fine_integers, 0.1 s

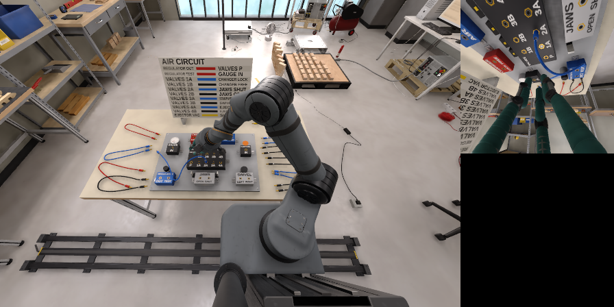R 461 353 154, 26 54 -80, -87 -23 -44, 24. Base. Head 0 57. Camera 9 168 816, 54 0 -84, 0 -100 0
46065,35313,15441,-20657,14114,1308,2442,0,0,0,-20,9984

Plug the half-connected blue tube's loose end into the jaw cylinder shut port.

46769,37112,15341,-19298,15608,1908,2440,-4,10,0,-24,9985
